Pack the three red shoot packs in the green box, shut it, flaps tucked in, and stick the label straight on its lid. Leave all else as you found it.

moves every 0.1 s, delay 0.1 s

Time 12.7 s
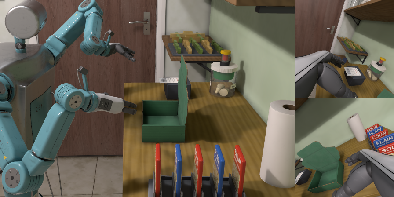C521 R477608538510535593595525480096t515488623i521606624m504606625e411647483 L485600654588548507508500400096t515512623i521394624m504394625e434555689

hold
R500498500 L500498500
R500495500e495490492 L499495500e499496500
R499490500e491482488 L499490500e498491500
R498485500e490476489 L499485500e498486500
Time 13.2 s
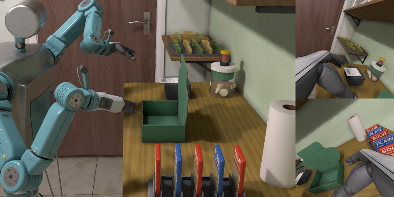C521 R477608538510535593595525480096t515488623i521606624m504606625e410646481 L485599654588548507508500400096t515512623i521394624m504394625e434554690

R499481500e490473491 L499481500e497483500
R500478500e492469491 L500478500e497481501
R500474500e494468492 L500474500e495481502
R500473500e496469493 L500474500e495481502
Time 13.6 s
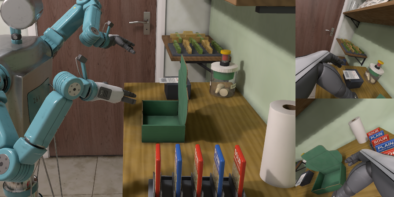C521 R477599538510535593595525480096t515488623i521606624m504606625e406634477 L485591654588548507508500400096t515512623i521394624m504394625e433547690

R500477500e495472495 L500477500e496481501
R500479500e494475497 L500479500500500499500e498482501
R500480500e494475498 L500479500e498481501
R500479500e495474497 L500479500e498480501
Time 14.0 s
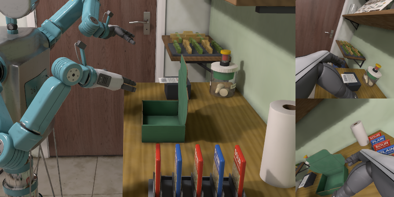C521 R477588538510535593595525480096t515488623i521606624m504606625e405621475 L485579654588547507508500400096t515512623i521394624m504394625e431539690

R500480500e495475498 L500480500e498481500
R500479500e496475498 L500480500e498481500
R500480500e496476498 L500480500e498481500
R500481500e496477498 L500481500e499482500
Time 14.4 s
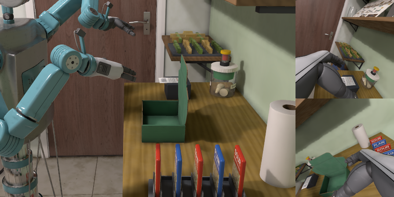C521 R477579538510535593595525480096t515488623i521606624m504606625e403610474 L485570655588547507508500400096t515512623i521394624m504394625e430531690

R501480499e496476498 L500479500e499482501
R501478499e497474498 L500478500e498481501
R500479500e497476498 L500480500e498481500
R500481501e497478499 L501481500e499482500
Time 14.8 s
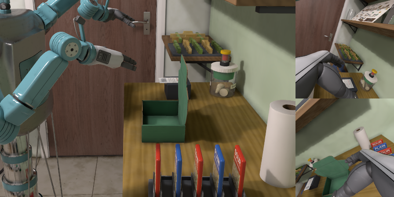C521 R477570538510535593595525480096t515488623i521606624m504606625e401600473 L485561655588547507508500400096t515512623i521394624m504394625e430523691

R500480500e497477499 L501480500e499481500
R500479500e496476498 L500479500e499480500
R500480500e496476498 L500480500e499480500
R500480500e497475498 L500479500500500501500e499481500
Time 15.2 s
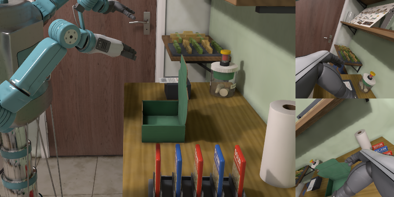C521 R477561538510535593595525480096t515488623i521606624m504606625e400589472 L485553655588547507508500400096t515512623i521394624m504394625e429514691

R501481500e497476498 L500481500e499481500
R501480500e497476498 L500480500e499481500
R500480500e497476498 L501480500e500481500
R500479499e497475498 L501479500e500480500
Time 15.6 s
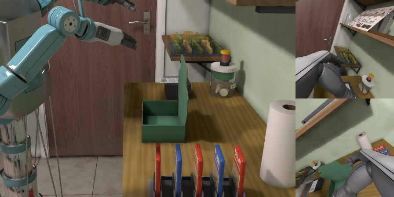C521 R477554538510535593595525480096t515488623i521606624m504606625e399579472 L485545655587548507508500400096t515512623i521394624m504394625e429506691

R500481499e496476498 L500481500e500480500
R500484500e495477497 L500485500e501481499
R500490500e496482497 L500490500e501486499
R500494500e497489497 L500494500e501493500
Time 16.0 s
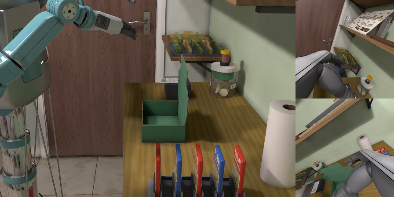C521 R477545538510535593595525480096t515488623i521606624m504606625e397569470 L485537655588548507508500400096t515512623i521394624m504394625e429498691

hold
R501499500
hold
hold
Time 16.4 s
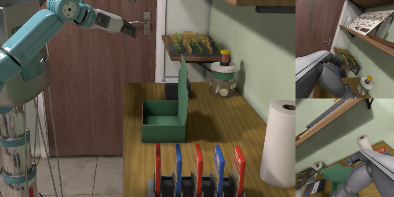C521 R477545538510535593595525480096t515488623i521606624m504606625e397566470 L485536655587548507508500400096t515512623i521394624m504394625e429496691

hold
R498498500504500502500t500505501i500495501m500495500 L498508495496499504500t500496501i500505501m500505500e501496495
R497496499508500504500t500510501i500490501m500489500 L496519490491497509500t500490501i500510501m500511500e502493490
R497493498514500506500t500511501i500488501m500488500 L494531484485495515500t500490501i500512501m500512500e504492487
R496491497518499507500t500512500i500488500m500488500 L493539479480494520500t500488500i500512500m500512500e508500490
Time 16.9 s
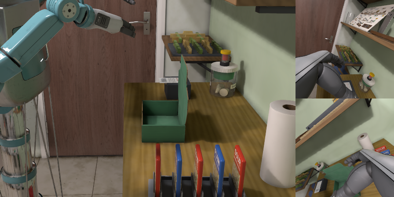C521 R477544538510530595594529482093t515493624i521600625m504601625e396567470 L484540653584553506510494401093t515508624i521400625m504399625e430495689

R495491498520499508500t500512500i500489500m500488500 L492544477478494522500t500488500i500511500m500512500e512511495
R495491499520500509500t500512500i500489500m500488500 L492546478478494522500t500488500i500511500m500512500e513519500
R495490499520500509500t500504500i500498500m500499500 L492546479478493522500t500487500i500511500m500512500e513524503
R494491498520499508500t501516499i500491499m500496499 L492545479478493522500t500496500i500502500m500501500e513529506
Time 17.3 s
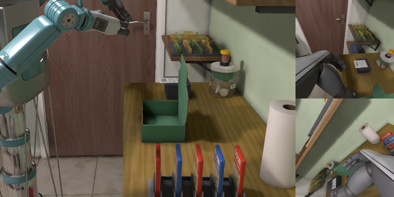C521 R475539537507503600590543492063t515508624i521585626m504586625e393571471 L480559643564576493525470408063t515493624i521415626m504414625e434498686

R495492497520499509500t500503500i500496500m500496500 L493543478477492521500t501485498i500509499m500504499
R495492496520500509500t500502500m500495500 L495540478477491520500t500499500i500504500m500504500
R496492494520500509500t500503500i500497500m500499500 L496537478477490520500t500498500
R496493493521500509500t500499500i501500500m500498500 L498534478476489519500t500494500i500505500m500503500
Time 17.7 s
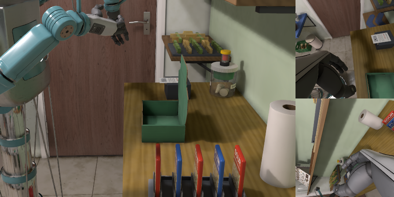C521 R472534535508475596583555508050t516515624i521579625m504581625e390576473 L476578633541587472548454425043t516481624i521424625m504421625e440510688

R497494491521500510500i500501500 L499530478476488517500t501480496i500513497m500505498
R498494490521500510500 L500526478477487516500t500501500i500499500m500501500
R499494488521500510500 L502522477477485516500m500499501
R499495486520500510500 L504519477478483515500t499512502m500498501
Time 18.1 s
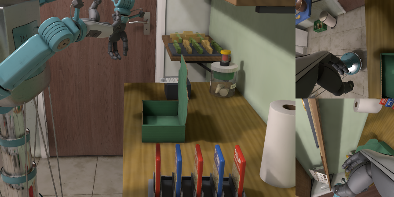C521 R471530531514448584575561526050t515515624i521579625m504579625e386581475 L475591622525582448572448454027t516471623i521432624m504426624e442523690

R499496485520500510500 L505515477478482514500
R499496484520500510500 L505511477478482513500
R500497483520500511500 L506508478479480513500
R501498482520500511500 L508507479480479513500
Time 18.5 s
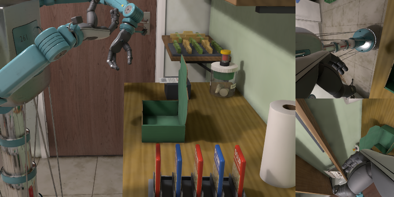C521 R471527524523428565566561544050t515514624i521580625m504579625e382586478 L477598611525567430590457491044t515483624i521424625m504424625e442535691

R501499481521500510500 L509507481481479513500
R501500481521501510500 L509507483481478513500
R501501480520501511500 L510507487482477513500
R500503480520500511500 L510508490483477514500
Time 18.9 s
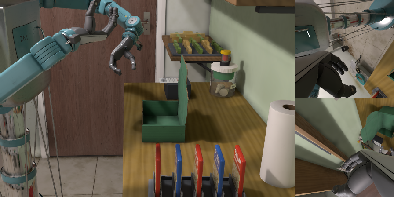C521 R472526515536416541556555562050t515514624i521580625m504579625e378590480 L481600602537552423593479530044t515483625i521424625m504424625e440546693

R500505478521500511500 L511508494484477515500
R501506478521501511500 L512509497485477515500
R501507477521501511500 L514510501487476515500
R501509477521501510500 L514510504488476516500
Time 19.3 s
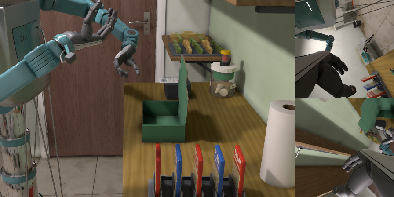C521 R473528505550415515549542577050t515514624i521580625m504579625e372592481 L487603600553544427578509562044t515483625i521424625m504424625e435556695

R501511476521501510500 L515510508488476516500
R501512476521501511500 L516511512489475517500
R501513476521501511500 L517511514490475517500
R501513475521501511500 L517511514490476517500
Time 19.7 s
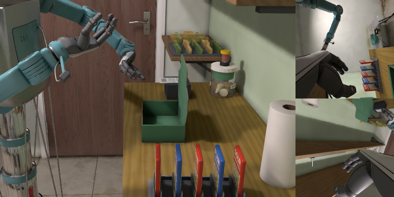C521 R474533494563423489544524586050t515514624i521580625m504579625e366592481 L494608603565548441545537581044t515483625i521424625m504424625e429565697

R501513475521501511500 L518511514490476517500
R501512476520501511500 L517510514491477517500
R501510480517500508500 L514508512492481514500
R501507486512500506500 L510506508494487509500
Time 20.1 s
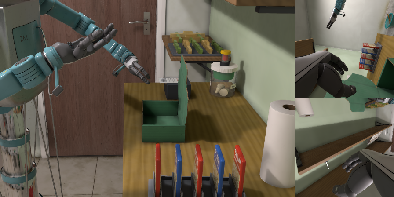C521 R475539482574442467543504590050t515514624i521580625m504579625e361590478 L502613610569559458503555583044t515483625i521424625m504424625e422573697

R501504493506501503500 L506504504497493505500
hold
R500500500500500500500
hold
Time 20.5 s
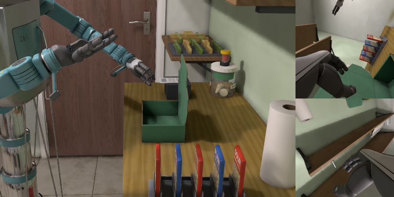C521 R475542478577450460544495590050t515514624i521580625m504579625e359589477 L505615613568563463488559579044t515483625i521424625m504424625e420577696

hold
hold
R499504492504503502500 L501504505502497502500
R498509481510507503500 L502510510503493505500
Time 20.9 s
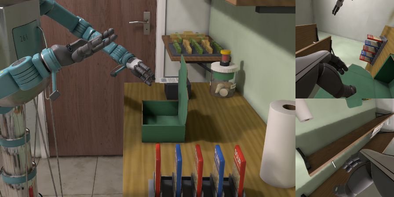C521 R475541478577450460543496590050t515514624i521580625m504579625e359588476 L505615613569563463488559579044t515483625i521424625m504424625e420577696

R495516469516511505500 L502518517504490510500
R493522461521514508500 L501523523506487513500
R490528458524516509500 L499526527507485515500
R487533459525516510500 L494527527507485516500
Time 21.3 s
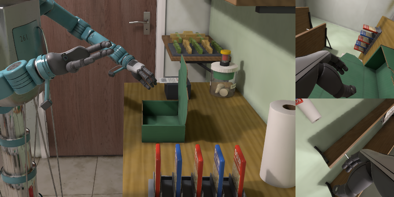C521 R473550463572471437560479577050t515514624i521580625m504579625e355588477 L505624622562575480466550580044t515483625i521424625m504424625e418577697

R484538463525516511500 L491527526507486517500e494501504
R482539468525515511500 L488526525507487517500
R481541475526513511500 L485522521504489517500
R479541482527511510500 L482517517501490517500
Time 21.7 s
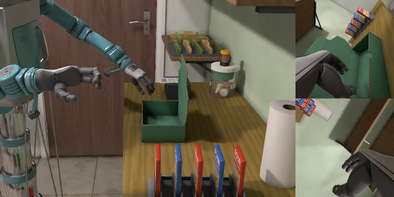C521 R465568447557509418579465551050t515514624i521580625m504579625e349586475 L500636633544590499440530574044t515483625i521424625m504424625e415577699

R477542489528508510500 L479513512498492516500
R477542495529507509500 L478510508496493515500
R476540500530506508500 L477506504494494514500
R476539504530505508500 L477503502493495514500
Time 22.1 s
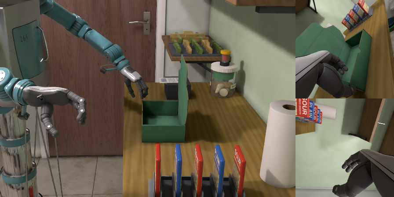C521 R455587443543549425588461525050t515514624i521580625m504579625e342582474 L490641638522598499426517565044t515483625i521424625m504424625e414575702

R475535508530504508500 L478499501491496512500
R475531511530504507500 L480496500490496511500
R476527514530505506500 L480492498489496510500
R476523516531505506500 L482489497488496508500
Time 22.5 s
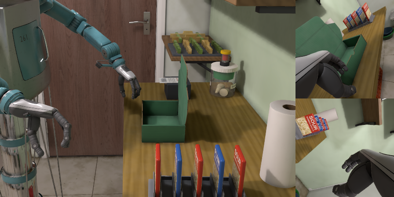C521 R444603448532581452593464502050t515514624i521580625m504579625e334577473 L480640638505599486420512558044t515483625i521424625m504424625e412571706

R476519519531505506500 L484485496487497507500
R476516521531505506500e485485498 L485482495486497506500
R476513522530506505500e485488501 L486481494486498505500
R476511523530506505500 L486480493486498505500
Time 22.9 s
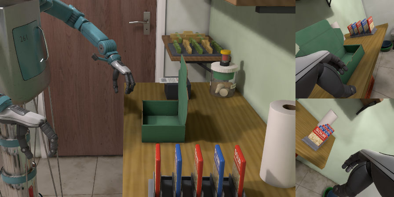C521 R433612458523597491595476481050t515514624i521580625m504579625e328572473 L473634635497595468416515552044t515483625i521424625m504424625e409565711

R476511524530506505500 L487478493485498504500
R476511524529505505500 L487479494486497504500
R481509519524504504500 L490483495489498504500
R487507513517503503500 L493488496492499503500
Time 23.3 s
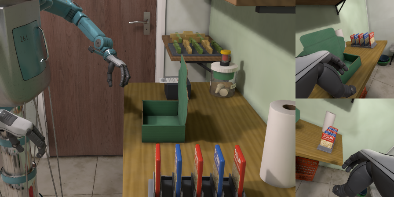C521 R422616469517594531594494467050t515514624i521580625m504579625e321569476 L467624632493586449413519545044t515483625i521424625m504424625e406559715

R494504507509502502500 L497494497495499501500
hold
hold
R500500500
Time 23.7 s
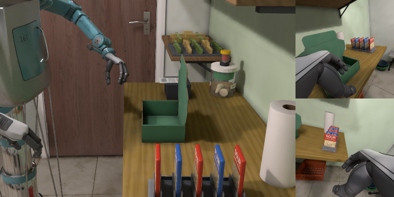C521 R420617472516590541593500464050t515514624i521580625m504579625e320569477 L466622631492582444412521543044t515483625i521424625m504424625e405557716

B501500501
B507500507
B519499518
L502501500 B534499530
B546499540
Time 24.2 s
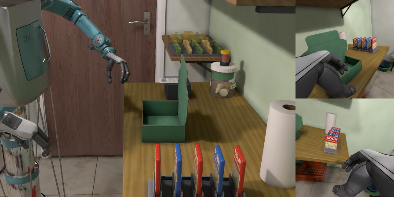C521 R429617474515590541595500467050t515514624i521580625m504579625e326569475 L469622634495582444411521540044t515483625i521424625m504424625e405558716

B554499548
B558499553
B560499554
B558500552
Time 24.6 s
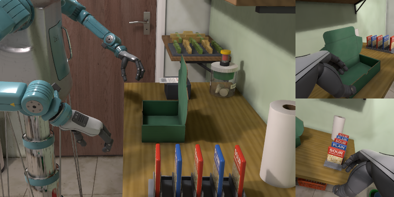C521 R465617480509590543598500480050t515514624i521580625m504579625e365569468 L484622644502582444406521528044t515483625i521424625m504424625e409558718

B552500547
B542499539
B530499529
B517500517
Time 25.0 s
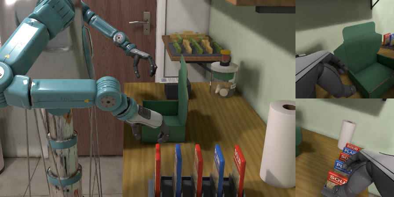C521 R507617494501590543600501496050t515514624i521580625m504579625e406569466 L500622659510582444403521513044t515483625i521424625m504424625e413558720

hold
hold
hold
hold
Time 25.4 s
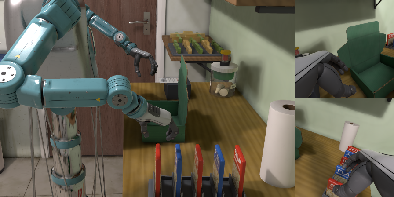C521 R510617496501590543600500498050t515514624i521580625m504579625e414569467 L500622661511582445403521511044t515483625i521424625m504424625e414558720

hold
hold
hold
hold
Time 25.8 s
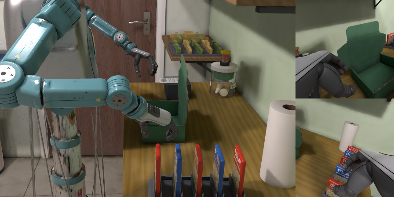C521 R510617496501590543600500498050t515514624i521580625m504579625e414569467 L500622661511582445403521511044t515483625i521424625m504424625e414558720

R501508500t500504500i500495500m500496500
R502518501t500505500m500495500
R503525501500499500500i500495500m500495500
R502527500t500504500i500495500m500495500
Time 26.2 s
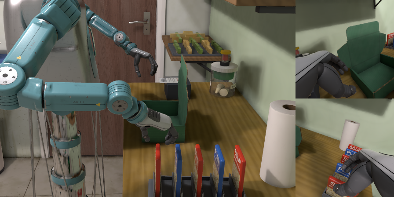C521 R511622496501590544600500498043t516518624i521576626m504575625e415570467 L500622661511582445403521511044t515483625i521424625m504424625e414558720

R501525500t500504500i500495500m500495500
R501521500i500495500m500495500
R500513500t500504500i500495500m500495500
R500507500t499504500i500494500m500495500
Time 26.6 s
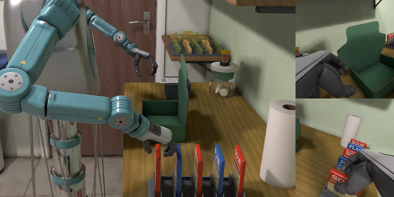C521 R511632496501590544600500498033t516522624i521570626m504569625e417574469 L500622661511582445403521511044t515483625i521424625m504424625e414558720

R500505500t499504500i500494500m500495500
R500504500t500504500i500494500m500495500
R500504500t500505500i500494500m500495500
R500503500t500505500i500494500m500495500
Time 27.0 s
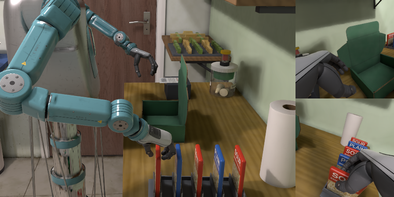C521 R511634496501590544600500498023t515526624i521563626m504564625e417575469 L500622661511582445403521511044t515483625i521424625m504424625e414558720

R500502500t500505500i500494500m500495500
Rt500505500i500494500m500495500
Rt500502500i500497500m500495500
Rt500503499i500497499m500499500
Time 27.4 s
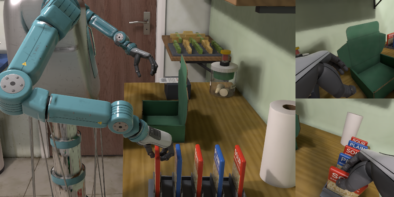C521 R511635496501590544600500498013t515530625i521557626m504558625e417575470 L500622661511582445403521511044t515483625i521424625m504424625e414558720

Rt501510497i500493497m500499498
Rt501516495i499490496m500497498
R500498500t502517495i499489496m500496498
R500489500m500495498
R500478501t502516495
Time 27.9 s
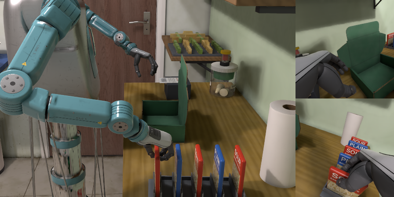C521 R511635496501590544600500498010t515532624i521556626m504558625e417575470 L500622661511582445403521511044t515483625i521424625m504424625e414558720

R500468502500499500500i499488496
R501461505500498502500
R502456514501496505500
R504456523501496508500
